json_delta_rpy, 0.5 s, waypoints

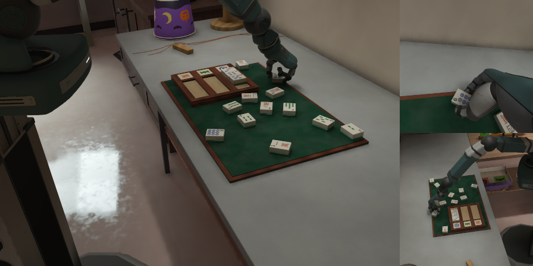R 654 384 898, -17 43 -88, 95 -16 -26, 19, tips 15 24 124, 15 72 125, 6 43 74. Base. Camera 489 -762 1412, -7 84 -53, 100 5 -6

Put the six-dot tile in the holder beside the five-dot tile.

{"arm": {"position": {"x": -12.5, "y": -0.7, "z": 25.2}, "rotation": {"roll": 5.0, "pitch": 9.9, "yaw": -18.4}, "grip": 0.03, "thumb": {"thumb_x": 0.1, "thumb_y": 3.3, "thumb_z": -0.5}, "index": {"index_x": 0.4, "index_y": -5.9, "index_z": -0.8}, "middle": {"middle_x": 0.1, "middle_y": 0.1, "middle_z": -5.2}}, "base": {"forward": 0.2, "left": 0.0, "turn_left": 0.0}}
